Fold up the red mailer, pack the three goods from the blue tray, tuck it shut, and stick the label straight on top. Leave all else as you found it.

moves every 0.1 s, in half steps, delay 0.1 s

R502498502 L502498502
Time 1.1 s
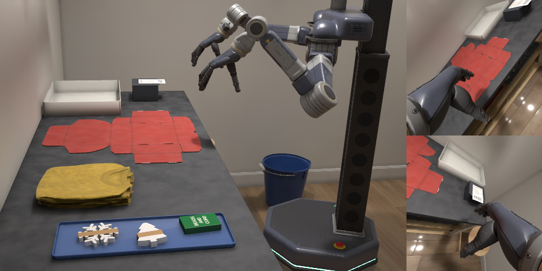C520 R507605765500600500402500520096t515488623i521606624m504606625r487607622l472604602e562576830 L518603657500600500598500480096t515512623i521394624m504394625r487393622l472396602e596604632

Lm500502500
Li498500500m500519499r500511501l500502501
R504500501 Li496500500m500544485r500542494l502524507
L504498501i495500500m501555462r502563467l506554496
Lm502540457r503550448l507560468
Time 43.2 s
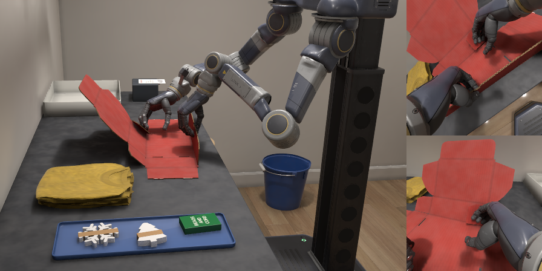C520 R464637652500579438400494493045t515516625i522576625m504577625r488578622l472580609e538602751 L497634631520598501598480505000t516458623i521445624m504445624r487447621l472446609e559612578

R530478572503504505500i499502500e547486553
R516486580507504507500
R517496586507504507500
R526502592503504507500
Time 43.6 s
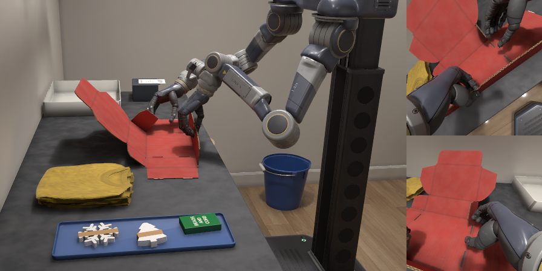C520 R469633668495580440401490496047t515516625i521578625m504578625r488578622l472580609e550599762 L498634631520598501598480505000t516458623i521445624m504445624r487447621l472446609e559612578

R537504590501504506500
R549506578501504504500e581468545
R571508547502502502500e584478529
R575508511
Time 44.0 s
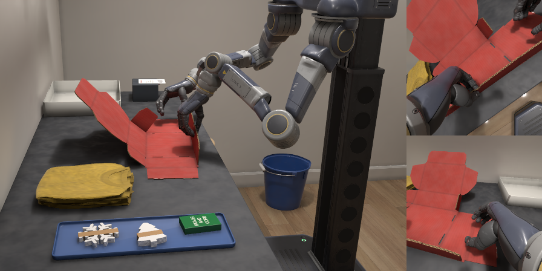C520 R479634687489581442401486499047t515516625i521578625m504578625r488578622l472580609e570594771 L497634632520598501598479505000t516458623i521445624m504445624r487447621l472446609e559612578

R544506469
R502506441
R461504444
R437504454
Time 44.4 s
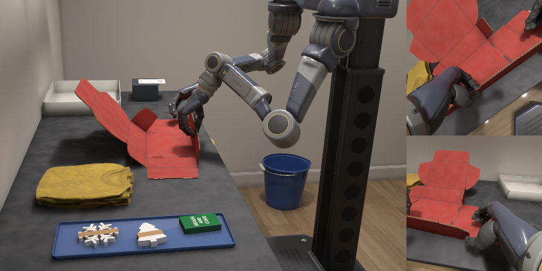C520 R486636681489580442401486499047t515516625i521578625m504578625r488578622l472580609e574601766 L498634632520598501598480505000t516458623i521445624m504445624r487447621l472446609e559612578

R440502447501496496500
R457500433496494491500
R479498425488490486500
R499500425483488483500e438492481
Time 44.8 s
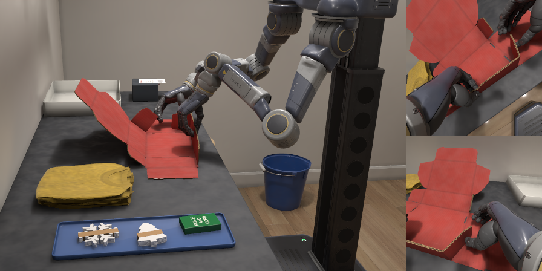C520 R474636669494580441401490496048t514515625i521578625m504578625r488578622l472580609e556605758 L497634631520598501598480505000t516458623i521445624m504445624r487447621l472446609e559612578

R517500438482490487500e468498486
R531500453485494491500t502501500e498510487
R537498466489498496500i501500500
R528486479490500498500
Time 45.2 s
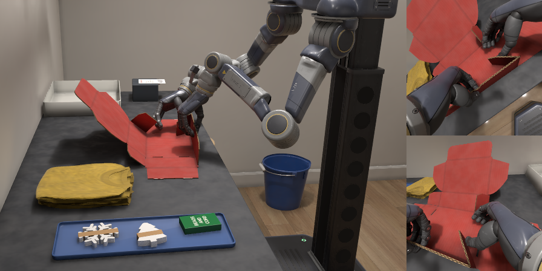C520 R477636655507573432401500489046t514516624i521578625m504578625r488578622l472580609e548605755 L497634632521598501598479505000t516458623i521445624m504446623r487447621l472446609e559612578

R504452503
R485426528500500502500
R490426543505502505500e487460536
R502442557511506508500t500499500e511470539
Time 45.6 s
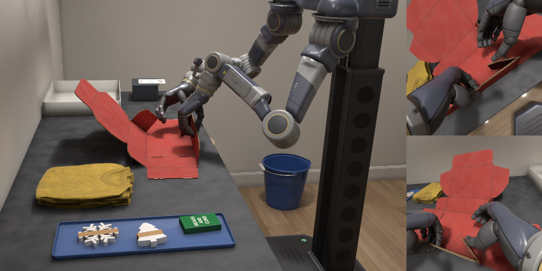C520 R478627655508570429401500489046t516517624i522578625m504578625r488578622l472580609e548604757 L498634632520598501598480505000t516458623i521445624m504446623r487447621l472446609e559612578

R511472577516510513500e546484539
R514498594517512517500e572488539
R515510598516510513500e582480543
R517516599509506508500e577460548
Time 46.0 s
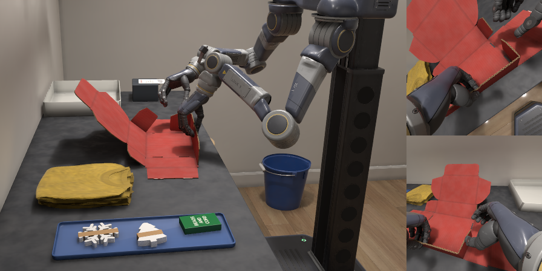C520 R479620672496577436401491496046t516516624i522578625m504578625r488578622l472580609e558599765 L497634631520598501598480505000t516458623i521445624m504446623r487447621l472446609e559612578

R519522597500500500500
R520524593493496495500
R515524588491496492500e539414544
R512522579491496492500t499500500e542460518
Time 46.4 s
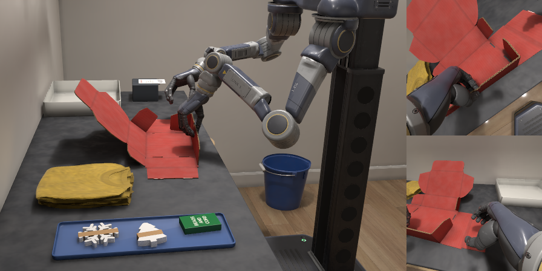C520 R484626696495577437401490497046t516516624i522578625m504578625r488578622l472580609e575581779 L497634632520598501598479505000t516458623i521445624m504446623r487447621l472446609e559612578

R510514559493496495500e534492502
R510508536494496497500e525504496 Lt503475488i499514494r501504498
R505504517
hold
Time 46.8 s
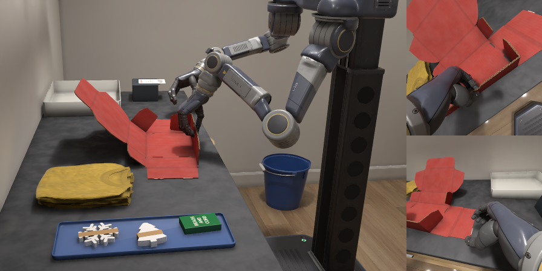C520 R486628708498574433400494495046t515516624i522578625m504578625r488578622l472580609e581580779 L497634632520598501598479505000t516458623i521445624m504446623r488447621l472446609e559612578

hold
hold
hold
R503498496
hold
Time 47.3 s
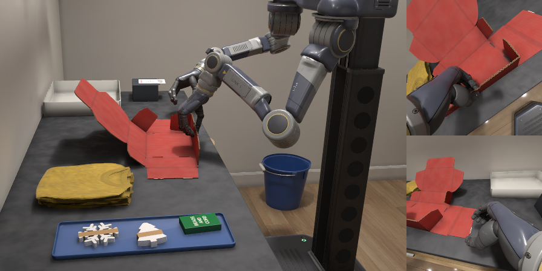C520 R486629708499574433400494495046t515516624i522578625m504578625r488578622l472580609e581580779 L497634632520598501598480505000t516458623i521445624m504446623r488447621l472446609e559612578

hold
hold
R488492486506500501500
R470482472512500500500t500499500m500501500r500501500l500501500
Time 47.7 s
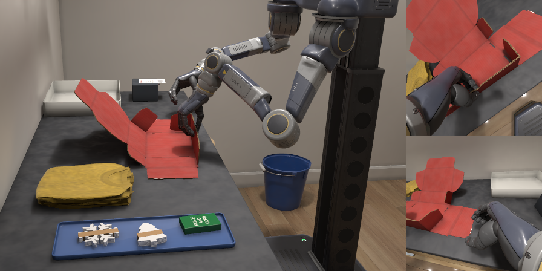C520 R485628707499575434400494495046t515516624i522578625m504578625r488578622l472580609e579579780 L498634632520598501598480505000t516458623i521445624m504446623r488447621l472446609e559612578

R451470459518500499500
R437460446524500502500e382446501
R425454434530498503500t500499500i499501500m500501500r500501500e370472477
R414448426534500502500e356472456
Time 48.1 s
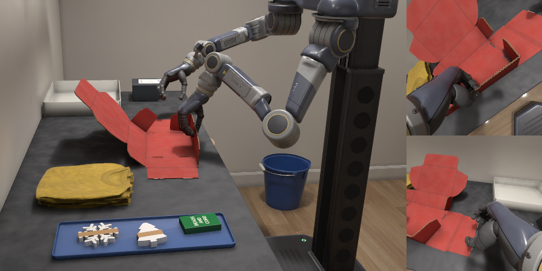C520 R473622698499584446400494492048t515516624i521578625m504578625r488579622l472581609e560569781 L497634632520598501598480505000t516458623i521445624m504446623r488447620l472446609e559612578

R405444420538502503500t500498500i500502500m500501500r500501500l501501500e344456431
R403444418538500505500e349436410
R405448418536500502500m500501500r500501500l500501500
R407454420534500502500l500501500
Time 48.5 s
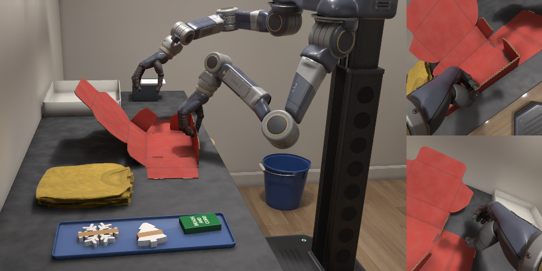C520 R452611682497596472401495491051t515514624i521580625m504579625r488580622l473582609e528558767 L497634632520598501598479505000t516458623i521445624m504446623r488447620l472446609e559612578

R407468427528498501500e412460379
R408484437523498498500e432476380
R410498447521500498500e447492379
R413508450517500497500e459510377
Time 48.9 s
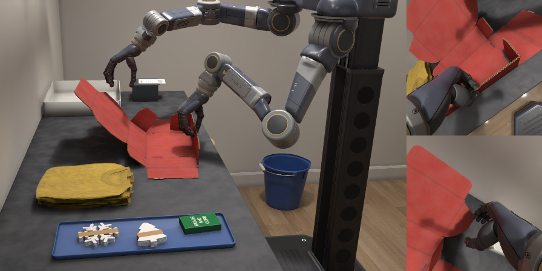C520 R431605668499600492401498489051t515514624i521580625m504580625r488580622l473583609e507549741 L497634632520598501598480505000t516458623i521445624m504446623r488447620l472446609e559612578

R442522463513500498500e476520406
R488546486e490520464
R526540505501500504500
R549510511499500508500
